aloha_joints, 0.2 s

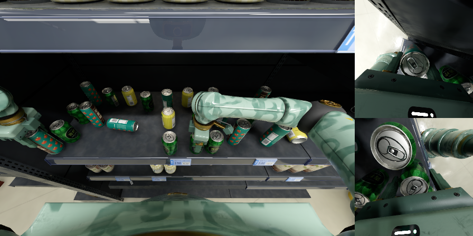R joints 71 30 -86 117 109 -113 44, 338 -87 78, 1 0 -100, -98 18 -1, 79. L joints 63 89 -73 102 107 -100 140, 333 562 110, -1 21 -98, 100 8 1, 57. Torso joints 691. Base. Head 0 50. Camera 87 0 525, 64 0 -77, 0 -100 0
[1.094, 1.557, -1.277, 1.779, 1.861, -1.749, 2.450, 0.52, 1.243, 0.527, -1.504, 2.049, 1.910, -1.965, 0.760, 0.72, 0.691, 0.000, 0.000, 0.000, 0.001, 0.873]

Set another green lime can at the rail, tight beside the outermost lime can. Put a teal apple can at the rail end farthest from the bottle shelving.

[1.093, 1.557, -1.278, 1.779, 1.863, -1.746, 2.449, 0.65, 1.245, 0.527, -1.505, 2.050, 1.912, -1.965, 0.761, 0.72, 0.691, 0.000, 0.000, 0.000, -0.002, 0.872]
